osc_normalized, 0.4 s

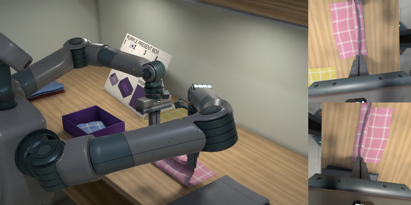R 579 -208 869, -8 9 -99, 100 0 -8, 2. L 590 8 874, -7 -9 -99, -100 0 7, 2. Base. Camera -381 -1306 1754, 54 73 -41, 79 -61 -3

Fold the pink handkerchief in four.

[0.205, -0.021, -0.150, 0.001, 0.034, 0.004, 1.00, 0.228, -0.019, -0.160, -0.002, 0.041, -0.003, 0.97, 0.000, 0.000, 0.000]
